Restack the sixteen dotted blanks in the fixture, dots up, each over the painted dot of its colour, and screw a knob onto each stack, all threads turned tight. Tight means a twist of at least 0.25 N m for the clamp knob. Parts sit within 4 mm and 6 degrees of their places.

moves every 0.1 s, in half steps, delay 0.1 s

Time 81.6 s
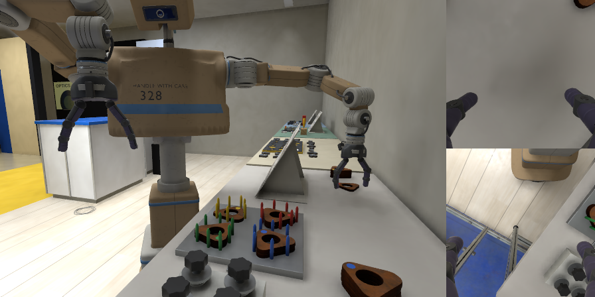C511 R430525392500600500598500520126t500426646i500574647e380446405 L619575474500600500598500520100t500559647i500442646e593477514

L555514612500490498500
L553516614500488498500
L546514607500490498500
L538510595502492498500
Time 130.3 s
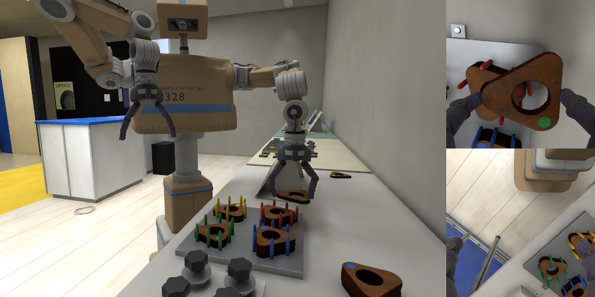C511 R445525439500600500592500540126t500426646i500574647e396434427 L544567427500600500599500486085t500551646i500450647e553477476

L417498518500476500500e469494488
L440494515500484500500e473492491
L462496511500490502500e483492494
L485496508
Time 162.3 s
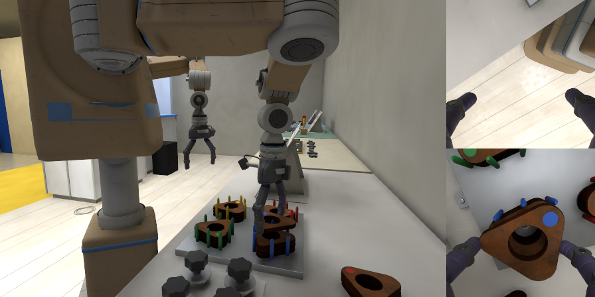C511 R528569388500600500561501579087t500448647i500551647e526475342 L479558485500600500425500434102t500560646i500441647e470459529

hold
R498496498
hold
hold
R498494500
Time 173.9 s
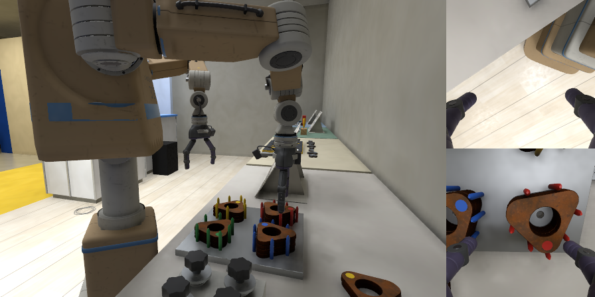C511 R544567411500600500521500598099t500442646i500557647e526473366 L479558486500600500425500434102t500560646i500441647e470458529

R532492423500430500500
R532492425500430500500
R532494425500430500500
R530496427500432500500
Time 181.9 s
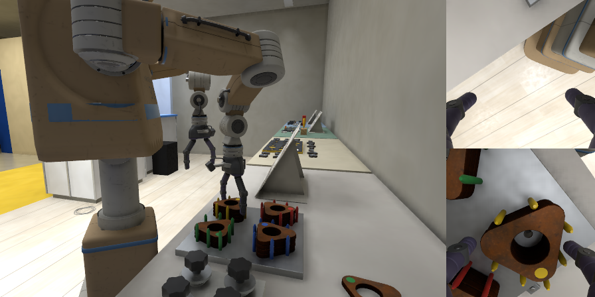C511 R508577433500600500455500589100t500441646i500558647e519480388 L479558486500600500425500434102t500560646i500441647e470458529

R500472496
R504450490500502500500
R523450465500510500500
R544464435500520500500
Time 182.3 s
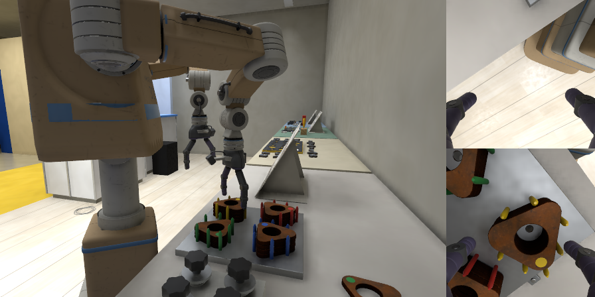C511 R510570430500600500458500591101t500440646i500558647e521475384 L479558486500600499425500434102t500560646i500441647e470458529

R559478414500526500500e529478413
R567486404500530500500
R571490400500532500500
R569492400500532502500
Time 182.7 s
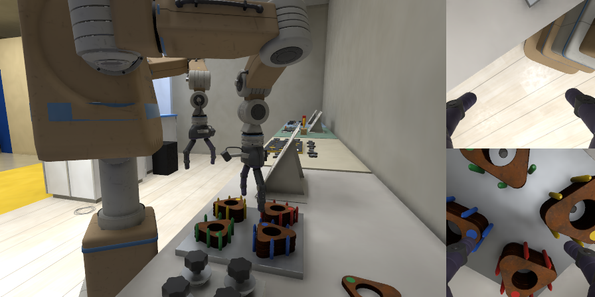C511 R524566411500600500478500598101t500440646i500558647e527472364 L479558485500600500425500434102t500560646i500441647e470458529

R569494400498532500500
R569496400498534500500
R569500400498532500500e494492424
R569502402500532500500
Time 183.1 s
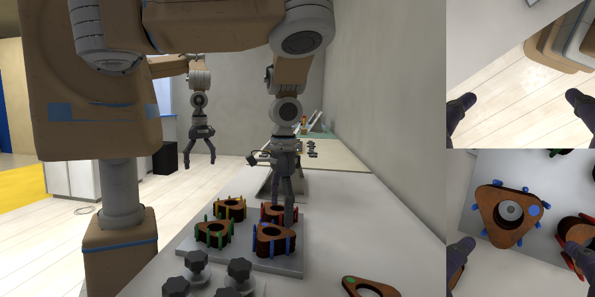C511 R539566390499600500502500600101t500440646i500558647e526471344 L479558485500600500425500434102t500560646i500441647e470458529

R571504402500532498500
R569510402498532498500
R567526404498532500500
R563542412500530500500
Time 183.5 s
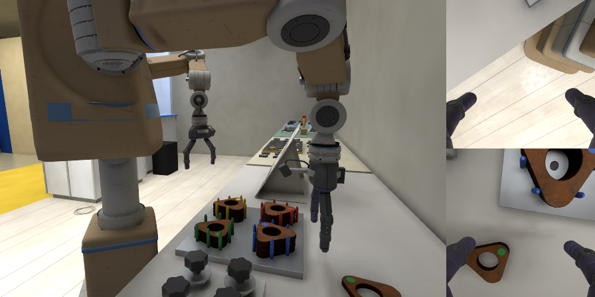C511 R554570369499600500525500597101t500440646i500558647e524473333 L479558485500600500425500434102t500560646i500441647e470458529

R556546422500526498500
R550544427498524496500
R538534447498518496500
R523522467498512498500
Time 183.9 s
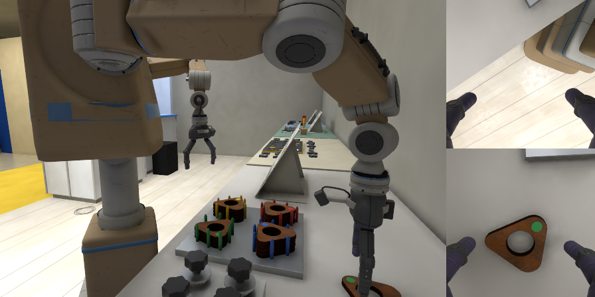C511 R565579354499600500541500591101t500440646i500558647e523480333 L479558485500600500425500434102t500560646i500441647e470458529

R510510484
hold
R496496502500500498500
R496496502
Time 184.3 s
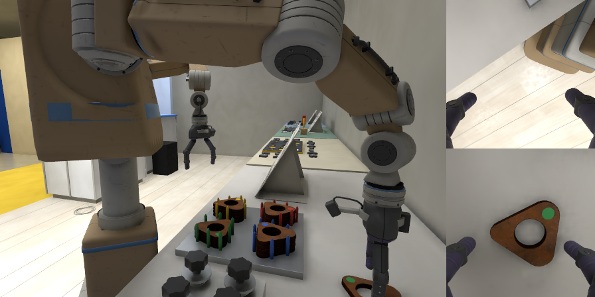C511 R567581351500600500544500590101t500440646i500558647e523482334 L479558485500600500425500434102t500560646i500441647e470458529

R498500502
R498512506
R500524508500498500500
R500530508
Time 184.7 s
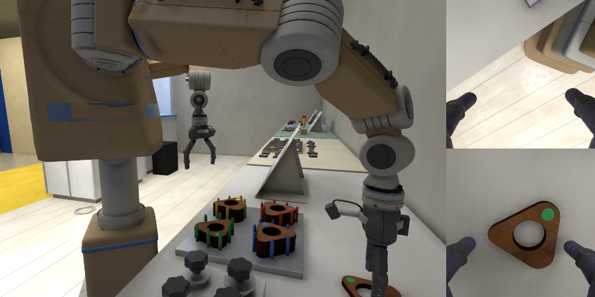C511 R567584352500600500543500590101t500440646i500558647e524484336 L479558485500600500425500434102t500560646i500441647e470458529

R498528504t500507500i500495500
R498516502t500513500i500489500
R496504500
R496502500t500497500i500499500
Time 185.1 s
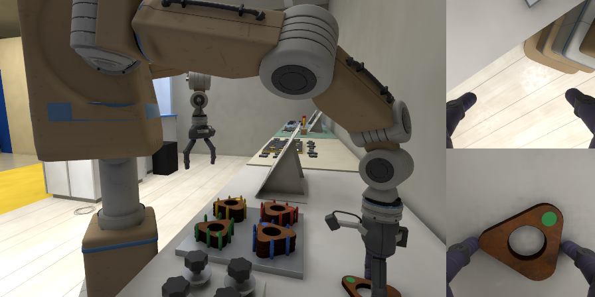C511 R568588352500600500543500590090t500448646i500554647e524487338 L479558485500600500425500434102t500560646i500441647e470458529

Rt500502501i500490501
Rt500510501i500480501
Rt500518500i500472499
hold
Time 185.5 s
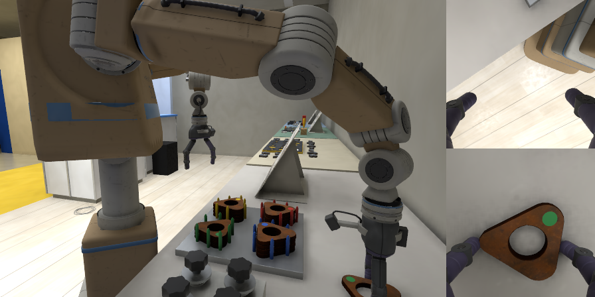C511 R568588353500600501543499590087t500447647i500551647e524487338 L479558485500600500425500434102t500560646i500441647e470458529

Rt500520499i500470497
hold
Rt500520499
Ri500470497
hold
R494498498
R492480502498496500500
R486458506498488500500e502464488
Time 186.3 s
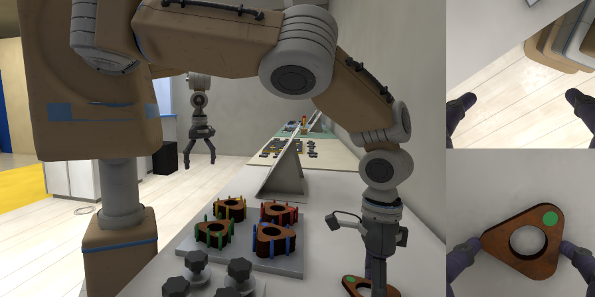C511 R567587353500600500542500591087t500448646i500551647e524486337 L479558485500600500425500434102t500560646i500441647e470458529

R475446517500474498500
R461444527500460500500
R451444535500448500500
R443444538500438500500
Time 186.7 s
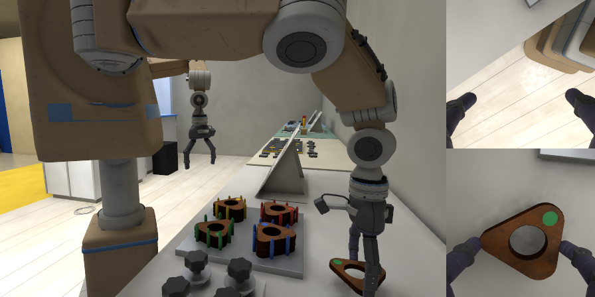C511 R561577357501600500517500599087t500448646i500551647e523476331 L479558485500600500425500434102t500560646i500441647e469458529

R439444542500434500500
R439448542500432502500
R439460542500432502500e500468506
R437472544500430502500e504474516
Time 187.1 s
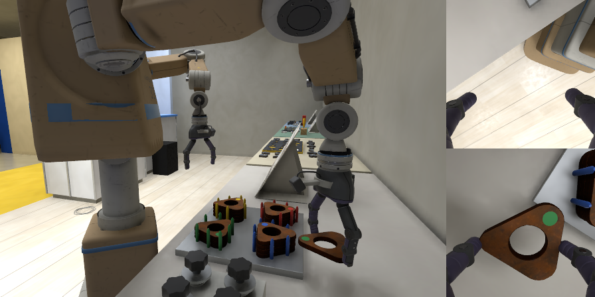C511 R548568366501600500467500594087t500448646i500551647e522469328 L479558485500600500425500434102t500560646i500441647e470458529

R435484544500430502500e505484518
R435488546500428500500e507488524
R435494546500428500500e509492530
R437494544500430500500e509494532
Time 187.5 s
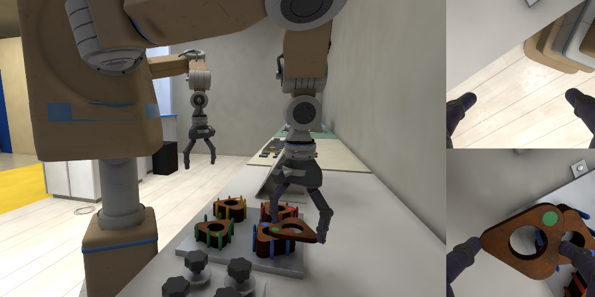C511 R536566375501600500425501566087t500448646i500551647e523466332 L479558485500600500425500434102t500560646i500441647e470458529

R433496546500428502500e511496540
R435496546500430502500e511496546
R435498546500428500500e510498554
R435500544500428500500e510500554
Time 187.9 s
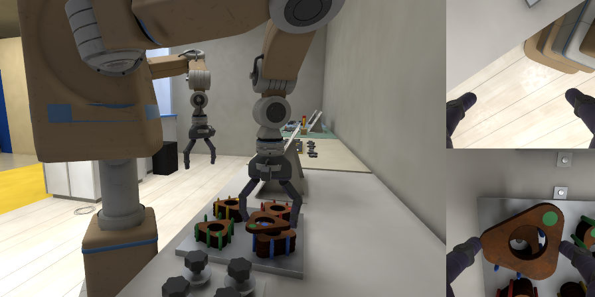C511 R522566385501600500402501518087t500448646i500551647e525465342 L479558485500600500425500434102t500560646i500441647e469458529

R435500544500430502500e508504560
R435502544500432502500e506502566
R435504544500430500500
R437502544502430500500
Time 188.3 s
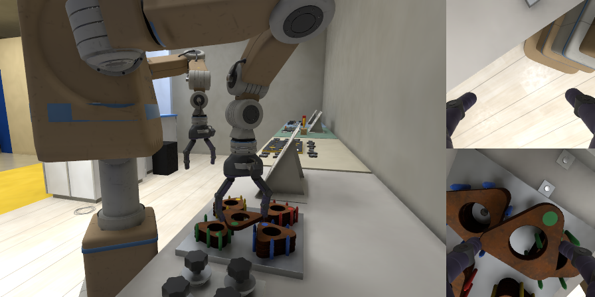C511 R509568394501600500406501467087t500448646i500551647e527465356 L479558485500600500425500434102t500560646i500441647e470458529

R439502540500436502500
R449502534500444500500
R461502525500458500500
R471500517502470502500
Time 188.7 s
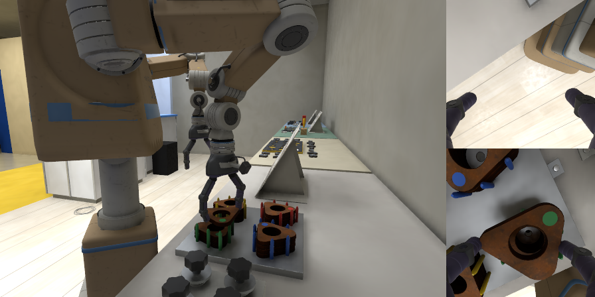C511 R498569402501600500427501431087t500448646i500551647e526468369 L479558486500600500425500434102t500560646i500441647e470458529

R486496508502486502500
R494496502500494500500
hold
hold
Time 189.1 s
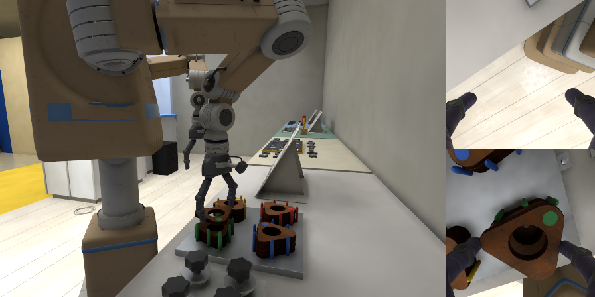C511 R497569403500600501432501426087t500448646i500551647e525468371 L479558485500600500425500434102t500560646i500441647e470458529

R496508498500502500500
R494522498
R494528498
R496524500t500515500i500477499
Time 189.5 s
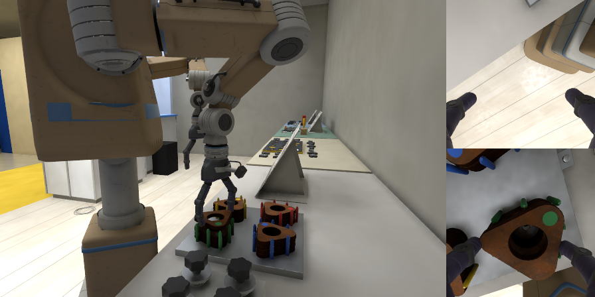C511 R496574403500600501432501427087t500448646i500551647e525472371 L479558486500600500425500434102t500560646i500441647e470458529

R496516498t500505500i500492500
R498506500t500499500i500501500
Rt500497500i500503500
Rt500495500i500505500
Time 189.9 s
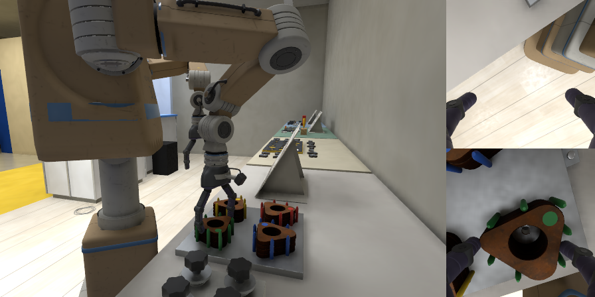C511 R496576403500600501432500427091t500446646i500553647e525474372 L479558486500600500425500434102t500560646i500441647e470458529

Rt500493500i500507500
Rt500495500i500505500
Rt500498500
R498496498
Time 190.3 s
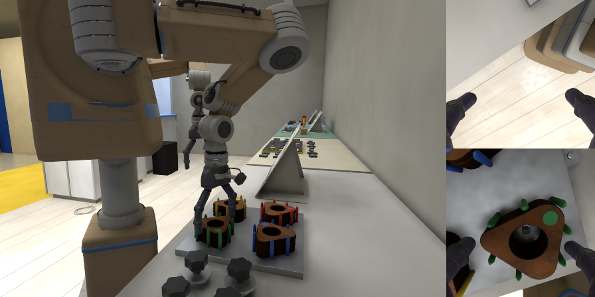C511 R496576403500600501432500427102t500440647i500559647e525474371 L479558486500600500425500434102t500560646i500441647e470458529

R498482498
R498466498498500500500e498466504
R498462500
R498468500
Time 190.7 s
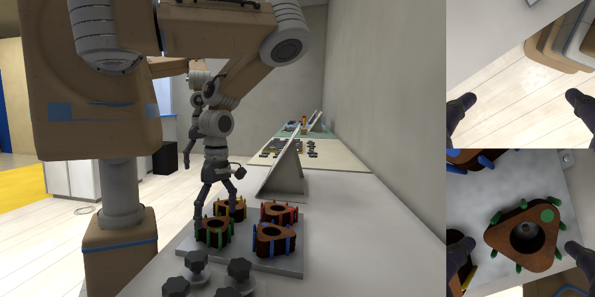C511 R496571403500600500432500427102t500440646i500559647e525469372 L479558486500600500425500434102t500560646i500441647e470458529

R498482498
hold
hold
hold
hold
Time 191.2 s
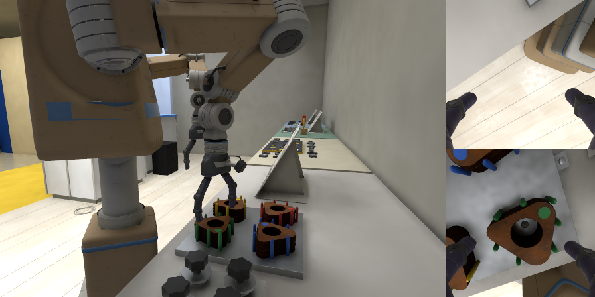C511 R496569403500600500432500427102t500440646i500559647e525467372 L479558486500600500425500434102t500560646i500441647e470458529

hold
R496498502
hold
R498496500
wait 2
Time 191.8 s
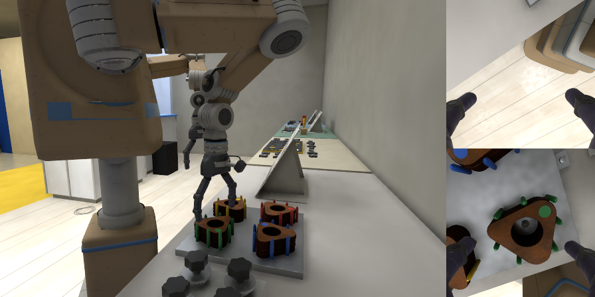C511 R496569403500600500432500427102t500440646i500559647e525467372 L479558486500600500425500434102t500560646i500441647e470458529

hold
B501505493
B504513481
B507522468
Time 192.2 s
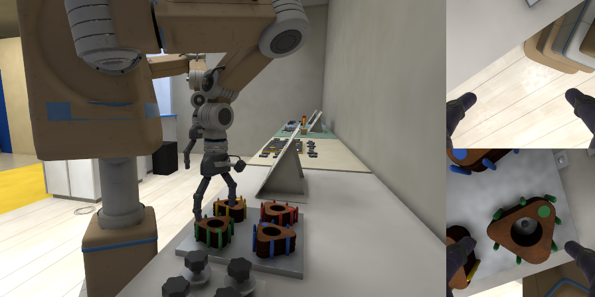C511 R496569403500600500430500429102t500440646i500559647e524467372 L481558486500600500423500436102t500560646i500441647e472458530

R498498506 B509530456
B512538444
B515544435
B516548429
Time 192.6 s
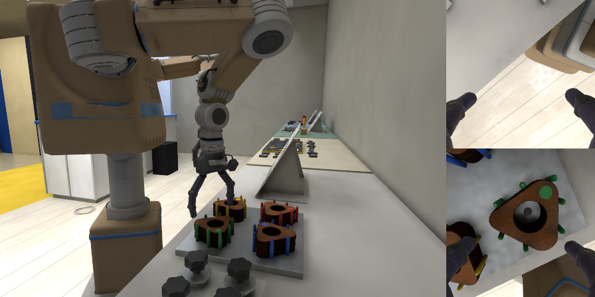C511 R493569410500600500420500440102t500440646i500559647e515467374 L491558494500600500414500448102t500560646i500441647e489458538

B517551424
B518552422
B517550425
B516548430
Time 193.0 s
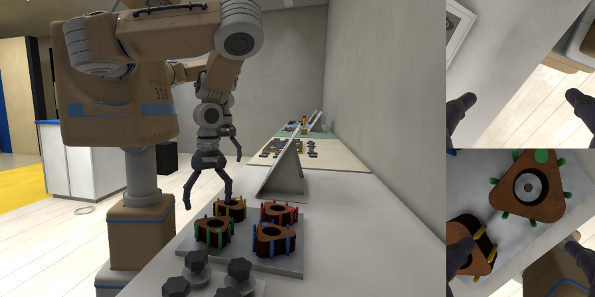C511 R490569419500600500408500460102t500440646i500559647e504467378 L507558501500600499405500469102t500560646i500441647e515458544

B515545435
B513539442
B510531455
B507523467
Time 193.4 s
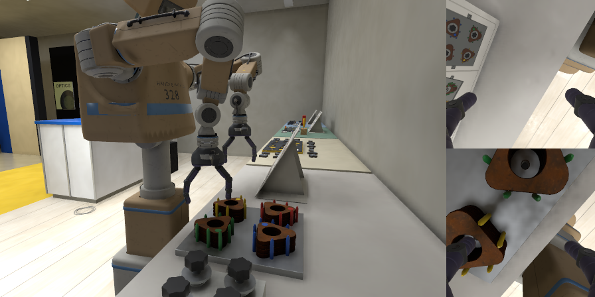C511 R490569426500600500403500476102t500440646i500559647e497467383 L520558504500600499401500485102t500560646i500441647e536458545

B504514480
hold
hold
hold
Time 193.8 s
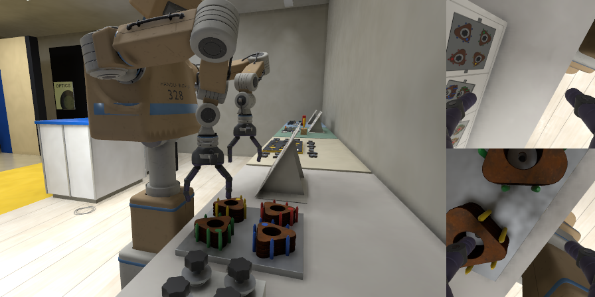C511 R489569427500600500402500479102t500440646i500559647e495467384 L523558504500600500401500489102t500560646i500441647e540458544

hold
hold
R502480484500496500500t500510500i500491500
R506466462500494500500t500512500i500489500
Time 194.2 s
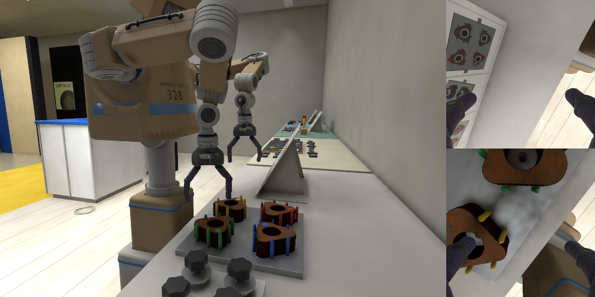C511 R490568426500600500402500478099t500442647i500558647e494466383 L523558504500600500401500489102t500560646i500441647e540458545

R512466430500488500500i500489500
R518476403500482500500t500506500i500489500
R524480387500478500500i500489500
R524484384500478500500t500504500i500488500
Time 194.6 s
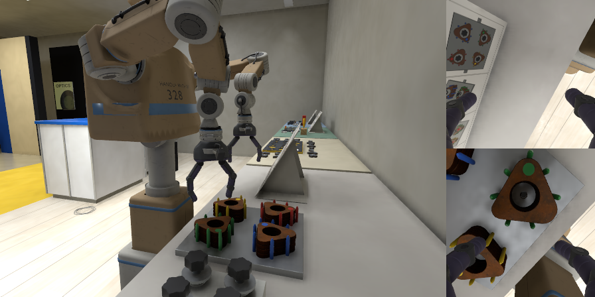C511 R494562407500600500406500467074t500453647i500544647e483460365 L523558504500600500401500489102t500560646i500441647e540458545

R524488384500478500500t500506500i500489500e423504422
R526490385499478498500t500508500i500495500e424518430
R524494384497476499500t500508500i500496500e432520444
R524498384497476499500t500501499i500496499
